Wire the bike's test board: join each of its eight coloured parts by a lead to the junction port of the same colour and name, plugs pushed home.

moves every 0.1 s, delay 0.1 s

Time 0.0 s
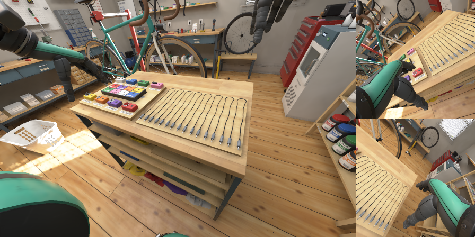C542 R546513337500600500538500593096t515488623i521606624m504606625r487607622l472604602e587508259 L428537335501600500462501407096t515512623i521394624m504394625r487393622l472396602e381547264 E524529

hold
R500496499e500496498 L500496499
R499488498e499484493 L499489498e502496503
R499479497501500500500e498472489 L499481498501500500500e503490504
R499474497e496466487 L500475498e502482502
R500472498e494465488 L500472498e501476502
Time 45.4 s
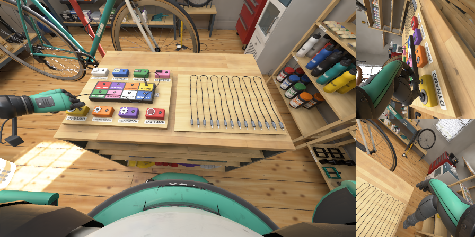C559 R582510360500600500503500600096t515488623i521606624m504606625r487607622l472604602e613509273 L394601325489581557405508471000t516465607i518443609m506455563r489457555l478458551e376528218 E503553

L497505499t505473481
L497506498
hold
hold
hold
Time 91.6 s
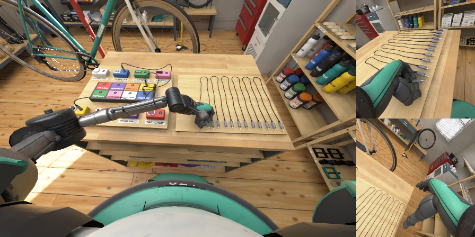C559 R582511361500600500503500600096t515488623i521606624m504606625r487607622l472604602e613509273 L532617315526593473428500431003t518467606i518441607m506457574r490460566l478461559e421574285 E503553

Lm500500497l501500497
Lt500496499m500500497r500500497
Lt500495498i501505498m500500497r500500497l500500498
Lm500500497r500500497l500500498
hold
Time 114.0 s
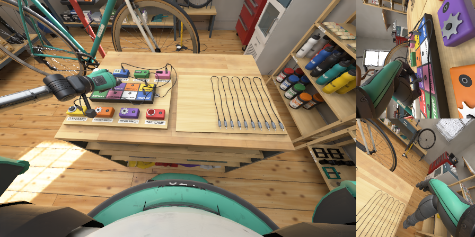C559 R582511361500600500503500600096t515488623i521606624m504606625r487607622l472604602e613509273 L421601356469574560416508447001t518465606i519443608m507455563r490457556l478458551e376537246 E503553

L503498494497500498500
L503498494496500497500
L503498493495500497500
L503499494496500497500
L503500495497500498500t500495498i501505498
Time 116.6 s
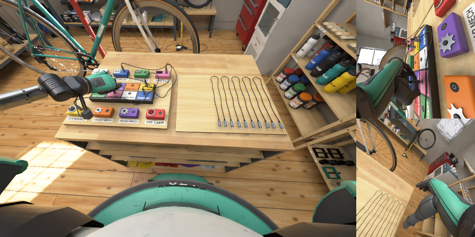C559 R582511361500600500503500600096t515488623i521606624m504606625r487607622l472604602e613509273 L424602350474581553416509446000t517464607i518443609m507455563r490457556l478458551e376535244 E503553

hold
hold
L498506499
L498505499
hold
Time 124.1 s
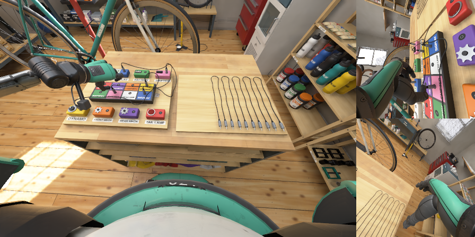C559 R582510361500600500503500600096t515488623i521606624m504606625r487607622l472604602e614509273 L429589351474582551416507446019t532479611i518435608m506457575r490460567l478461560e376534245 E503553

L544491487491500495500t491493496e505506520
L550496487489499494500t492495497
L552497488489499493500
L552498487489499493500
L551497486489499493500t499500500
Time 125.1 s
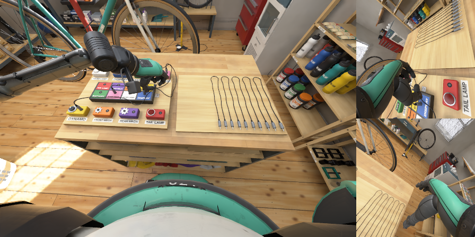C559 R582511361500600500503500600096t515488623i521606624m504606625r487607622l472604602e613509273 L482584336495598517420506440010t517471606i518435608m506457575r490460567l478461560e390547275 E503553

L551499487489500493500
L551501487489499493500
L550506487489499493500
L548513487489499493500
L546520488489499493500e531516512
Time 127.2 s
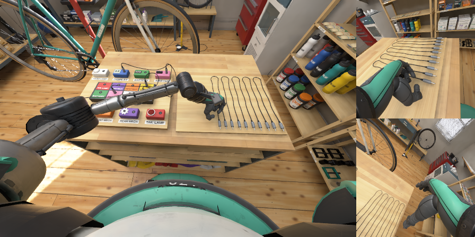C559 R582511361500600500503500600096t515488623i521606624m504606625r487607622l472604602e613509273 L542609320524593471424500436010t517471606i518435608m506457575r490460567l478461560e430570292 E503553

L511511488500498500500e507505499
L507510491501498500500
L503509495
L501508497500500500500
L499507499
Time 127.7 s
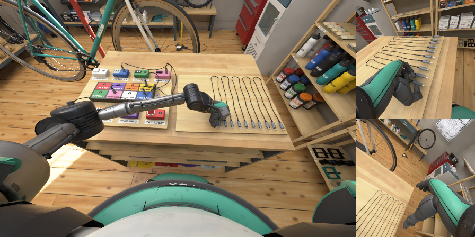C559 R583511361500600500503500600096t515488623i521606624m504606625r487607622l472604602e613509273 L547614314525593473426500433010t517471606i518435608m506457575r490460567l478461560e433573291 E503553

L499506499
L499505500
L499504500i500500499
hold
L500503499
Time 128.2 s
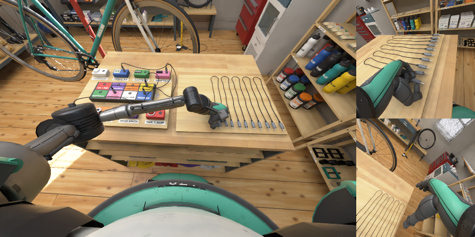C559 R582510361500600500503500600096t515488623i521606624m504606625r487607622l472604602e613509273 L546617314525593472426500433010t517471606i518436608m506457575r490460567l478461560e433574290 E503553

hold
hold
hold
Lt500496501i500504501
hold
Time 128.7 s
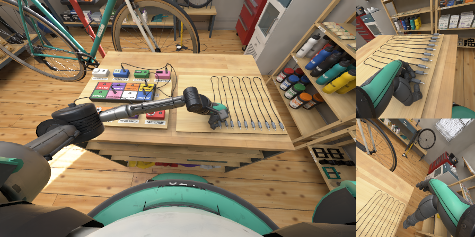C559 R582511361500600500503500600096t515488623i521606624m504606625r487607622l472604602e613509273 L546617314525593472426500433009t518470605i518435607m506457575r490460567l478461560e433574290 E503553

Li501504501
L499503500t499497500i500505500
Li500505500
Li500503500
Lt499501499i500501499m500500499r500500499
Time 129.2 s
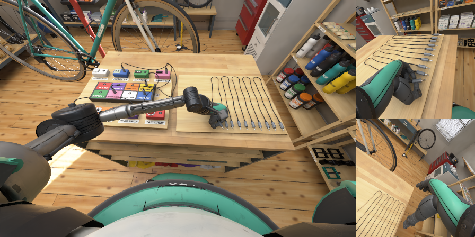C559 R582510361500600500503500600096t515488623i521606624m504606625r487607622l472604602e613509273 L546617314525593472426500433003t518466606i518441608m506457575r490460567l478461560e433574290 E503553

Lt500499498i501503498m500500497r500500497l501500498
Lt500497498i501504497
Li500504499m500500497r500500497l501500497
Lt500496499i500504499m500500497r500500497
Lm500500497r500500497l501500497
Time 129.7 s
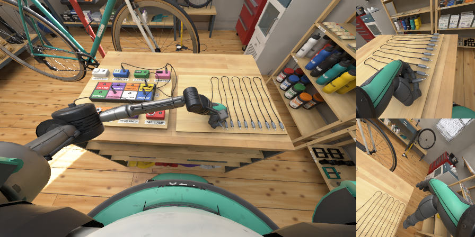C559 R582510361500600500503500600096t515488623i521606624m504606625r487607622l472604602e613509273 L546617314525593472426500433001t518466605i519442606m506457571r490460564l479461558e433574290 E503553

Lt500496499i501504499m500500497r500500497
hold
Li501505499m500500497r500500497l500500498
hold
Lt500495498m500500497r500499497l500500498
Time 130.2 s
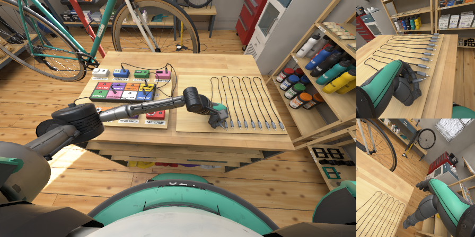C559 R582510361500600500503500600096t515488623i521606624m504606625r487607622l472604602e613509273 L546617314525593472426500433001t518465605i519443607m506456567r490460560l479460554e433574290 E503553

Lt500494497i501507497m500499498l500499499
L500500500t501489495i502510495
L500497500t501486493i502513493m500499499r499498499l500499499
L500488500l500499499
L499480500t500490495i500509495m500499499
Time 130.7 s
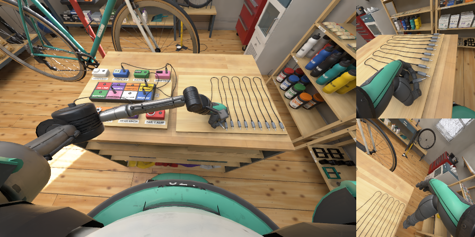C559 R582511361500600500503500600096t515488623i521606624m504606625r487607622l472604602e613509273 L546617314525593472426500433000t519465606i520444607m506456564r490459557l479460552e433574290 E503553

L496474502501501500500t500494497i499505497r500499499l500499499
L490471506503502501500m500500499
L477475512506504502500
L465480518510506503500t500493497i501507497
L457485522511508503500t500492496i501508496
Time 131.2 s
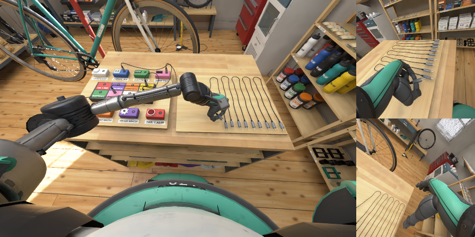C559 R582511361500600500503500600096t515488623i521606624m504606625r487607622l472604602e613509273 L541604317523595476423502436001t518465606i519444607m506455563r490457556l478458551e429568292 E503553

L454486523512509503500t500493497i501507497e463479495
L453486524512509503500t501492496i502508496
L453487523512508504500t500494497i501506497
L454488523512508504500
L454487523512509503500
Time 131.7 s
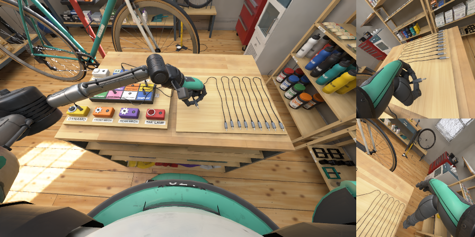C559 R582511361500600500503500600096t515488623i521606624m504606625r487607622l472604602e613509273 L516597330514599496414510450001t518465606i519444608m506455563r490457556l478458551e410558289 E503553

L454487524512509503500
L453487524512508504500
L453487524512508504500
L453488523513509504500
L453488523513509504500
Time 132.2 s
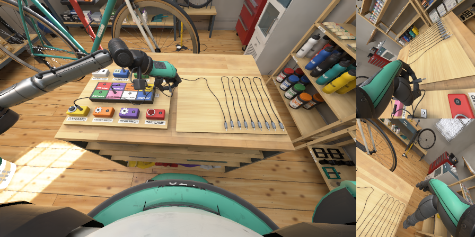C559 R582511361500600500503500600096t515488623i521606624m504606625r487607622l472604602e613509273 L490589343508598517407514467001t518465606i519444607m506455563r490457556l478458551e395551279 E503553

L453488524512509503500
L453488524512509503500e486489485
L453489524513508504500
L454494523513508504500
L456503521512509504500
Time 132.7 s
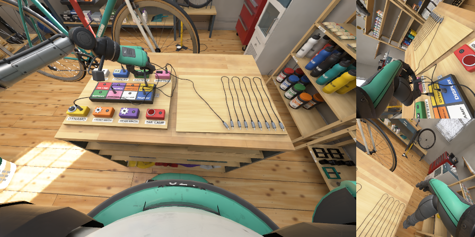C559 R582511361500600500503500600096t515488623i521606624m504606625r487607622l472604602e613509273 L464582356507592539402513485001t518465606i519444607m506455563r490457556l478458551e387545270 E503553

L459515519512509503500
L464526516511508503500
L475530511509505503500
L486526507506503502500
L494519503
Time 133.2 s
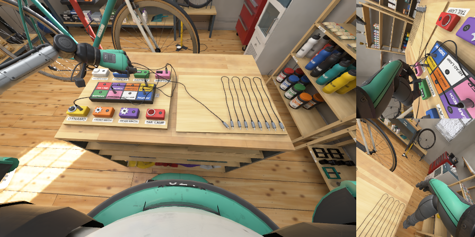C559 R582511361500600500503500600096t515488623i521606624m504606625r487607622l472604602e614509273 L444591365508583556400509502001t518465606i519444607m506455563r490457556l478458551e385548265 E503553

L498511500
L500505499
hold
hold
hold
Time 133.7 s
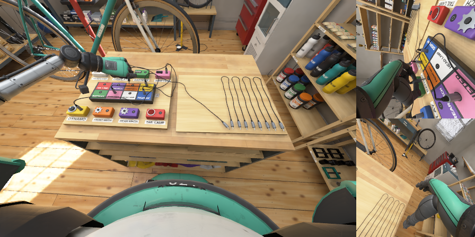C559 R582511361500600500503500600096t515488623i521606624m504606625r487607622l472604602e613509273 L442597366508582557400508503001t518465606i519444607m506455563r490457556l478458551e385550265 E503553

L500499500
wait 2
L502504501503500500500t499494497
L504507502506500500500
L505508502506500500500
L504507504504500500500
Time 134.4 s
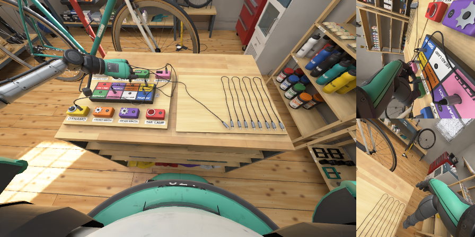C559 R582511361500600500503500600096t515488623i521606624m504606625r487607622l472604602e613509273 L443599367508578562400507503001t517466606i519444607m506455563r490457556l478458551e385551264 E503553

L504507504t500495497i501505497
L503505504
L501503501t500495498e501498502
L499501498
L498498495499500500500
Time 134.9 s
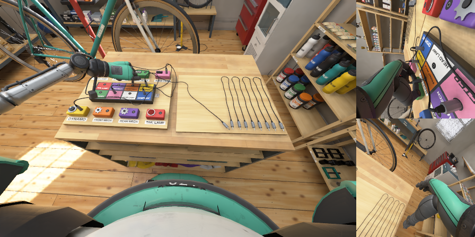C559 R582511361500600500503500600096t515488623i521606624m504606625r487607622l472604602e613510273 L444602369508577563400507503001t517466606i519444607m506455563r490457556l478458551e386553265 E503553

L498498493497500500500
L499498493496500500500t501495498
L499499493497500500500
L499499493497500500500
L499500494497500500500t502494498i501505498
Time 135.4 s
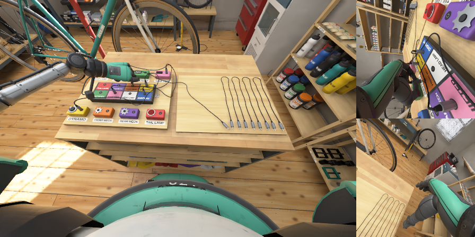C559 R582511361500600500503500600096t515488623i521606624m504606625r487607622l472604602e613509273 L444601365508580560400508503001t516466606i519444607m506455563r490457556l478458551e385551264 E503553

L499501496498501500500
L499502497
L500503498499500500500
L500502499t501493497i501507497
Lt502492496i502508496
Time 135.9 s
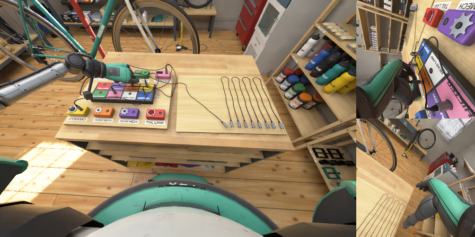C559 R582511361500600500503500600096t515488623i521606624m504606625r487607622l472604602e613509273 L443602364508582557400508503001t517465606i519443608m506455563r490457556l478458551e385551263 E503553

Lt502491496i502509495
Lt502490495i502510494
Lt502489494i501511493
Lt503486492i502514491m500500501
Lt504479486i504520485r500500501l500500501
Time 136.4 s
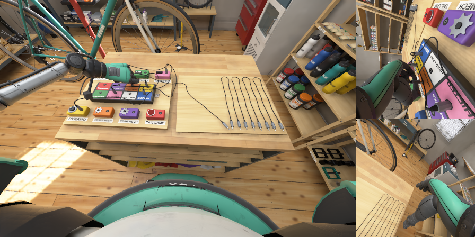C559 R582511361500600500503500600096t515488623i521606624m504606625r487607622l472604602e613509273 L443602364508582557400508503001t516465606i518443609m506455562r490457556l478458551e385551264 E503553

L499501500t505475483i506523482
Lt505474482i506524481
L498501500i506524480r500499499l501500500
L498501500i506525480m500500499
L498501500t505474481
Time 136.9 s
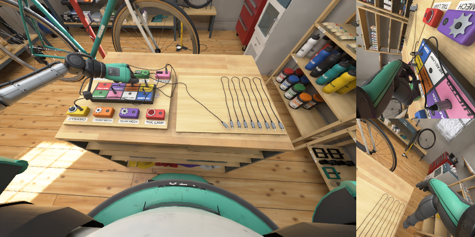C559 R582511361500600500503500600096t515488623i521606624m504606625r487607622l472604602e613509273 L443602364508582557400508503000t516464607i518443609m506455563r490457556l478458551e385551263 E503553

L498501499
L498502499
L497503499
hold
L497505500
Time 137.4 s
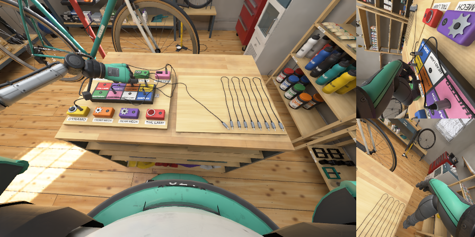C559 R582511361500600500503500600096t515488623i521606624m504606625r487607622l472604602e613509273 L443602363509582557400508503000t517464607i518443609m506455562r490457556l478458551e384551263 E503553

L497506500
L497506500
L496505499
hold
hold
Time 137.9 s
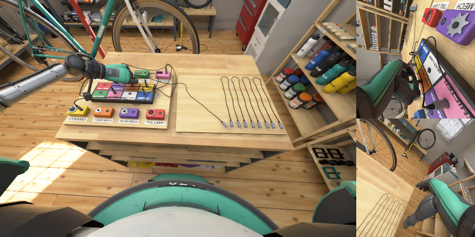C559 R582511361500600500503500600096t515488623i521606624m504606625r487607622l472604602e613509273 L442603364509581557400508503000t517464607i518442609m506455562r490457556l478458551e384551263 E503553

hold
L496506499
L496507499
L496509499
L496510499
L496510499t505475481i507527478
L496511498
L496511498
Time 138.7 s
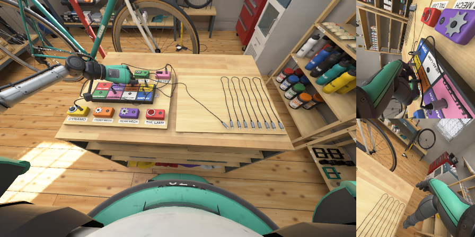C559 R582511361500600500503500600096t515488623i521606624m504606625r487607622l472604602e613510273 L442603364509581558400508503000t515463606i518442610m506455562r490457556l478458551e384551263 E503553

L496512499
hold
hold
hold
hold
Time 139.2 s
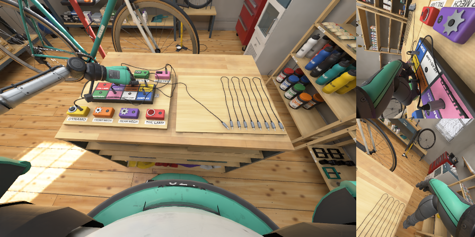C559 R582511361500600500503500600096t515488623i521606624m504606625r487607622l472604602e613510273 L442605364509581558400508503000t515462606i518441610m506454562r490457556l478458551e384552263 E503553

L498505499t507476483i507527478
L500502500t505482489i505521484m500500502r500501502l500501501
L501502501t504496497i502507494m500501507r500502505l500501503
L501501501t503506501i500496497m500502511r500504507l501503506
L500497500t502508502i499493498m500501510r500502508l501502506
L500492501t502509503i499493499m500500509r500501506
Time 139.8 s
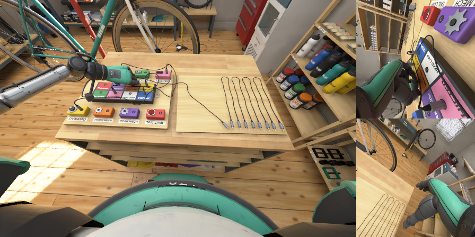C559 R582511361500600500503500600096t515488623i521606624m504606625r487607622l472604602e613509273 L443605364508582557400508503000t517464606i519442608m506456566r490459561l478460554e385552264 E503553

L500486503t500504500i499496500m500500506r500500504
L501481503i500499500m500500504l500500502
L501478502i500501500r500499500l500500501
L503479501t500499499m499500500
L507485501t500499500m500500498r500500499
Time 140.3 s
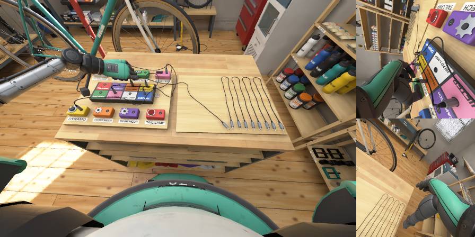C559 R582511361500600500503500600096t515488623i521606624m504606625r487607622l472604602e613509273 L443597364508582557400508503010t518471607i518435608m506457576r490460567l479461559e384550264 E503553

L510493501
L511500500
L509505500
L505508500
L501510499e500500501
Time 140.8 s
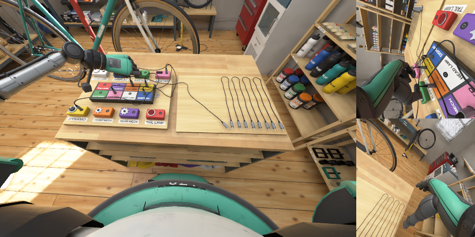C559 R582511361500600500503500600096t515488623i521606624m504606625r487607622l472604602e613509273 L448594365508582557400508503009t518470606i518436607m506457575r490460566l479461559e385550265 E503553

L499510499
L498511499
L498512498t502501501
L497512497
L498512498t505503502
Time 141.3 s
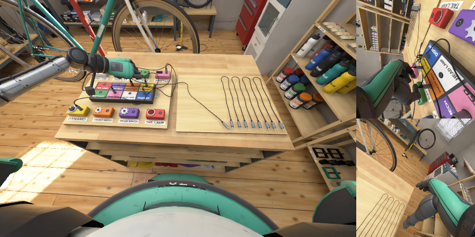C559 R583511361500600500503500600096t515488623i521606624m504606625r487607622l472604602e613509273 L448598365508581558400508503007t514469605i518436607m506457575r490460566l479461559e385550266 E503553

L499512499t507503502
L499512500t508504503
L498513499t509504504
L498514498t510505504
Lt511505506
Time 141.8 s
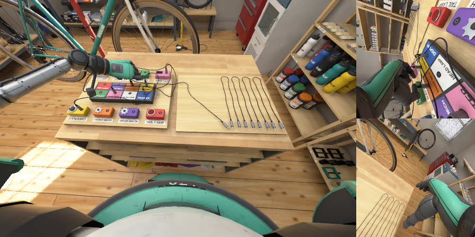C559 R582511361500600500503500600096t515488623i521606624m504606625r487607622l472604602e613509273 L447599365508581558400507503007t513468603i518436607m506457575r490460566l479461559e385551266 E503553

Lt512506506
L499515497t513506506
Lt514507506
Lt515507506
Lt516507507
Lt516508507
L498516497t516508507
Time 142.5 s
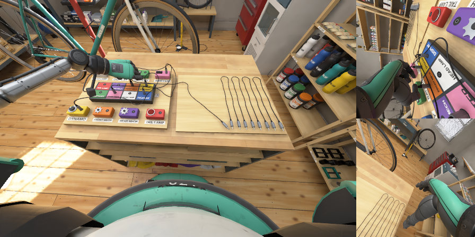C559 R582511361500600500503500600096t515488623i521606624m504606625r487607622l472604602e613509273 L447598366507581558400507503007t514469604i518436607m506457575r490460566l479461559e385551266 E503553

L498515497t516509506
L498513497t516509506
L498508497
L497502496
L496495494
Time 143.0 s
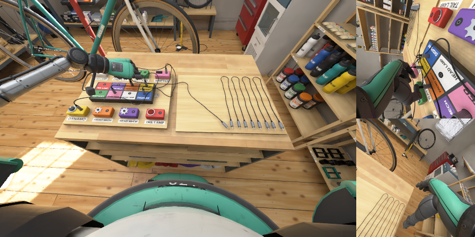C559 R582511361500600500503500600096t515488623i521606624m504606625r487607622l472604602e613509273 L447597365507581558400507503009t517471608i518436607m506457575r490460566l479461559e385550266 E503553

L497487492
L500478487499499499500t511505500
L506472484498498498500t500500498
L520477482493495497500t490495496
L535487481489493496500t489494496
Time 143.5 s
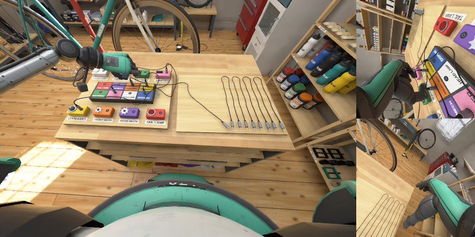C559 R582510361500600500503500600096t515488623i521606624m504606625r487607622l472604602e614509273 L449588360508582556400508502016t529477610i518436607m506457575r490460566l479461559e383546263 E503553

L546494481486492496500t492496497e507499514
L550497480485491496500e511501519
L551497479484490495500e514504521
L551497478484490495500e516506523
L550497479484490495500e519506524
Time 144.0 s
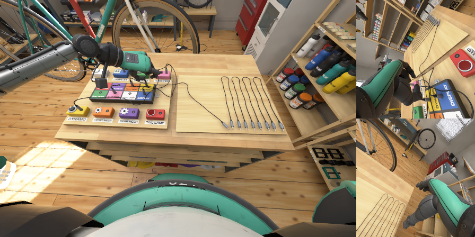C559 R582511361500600500503500600096t515488623i521606624m504606625r487607622l472604602e613509273 L472585349508593535402514484010t517471606i518436607m506457575r490460566l479461559e387547270 E503553

L550498480484490495500
L551498480485490495500
L551499478485490495500
L550498479484490495500
L549499479484490495500e530507522
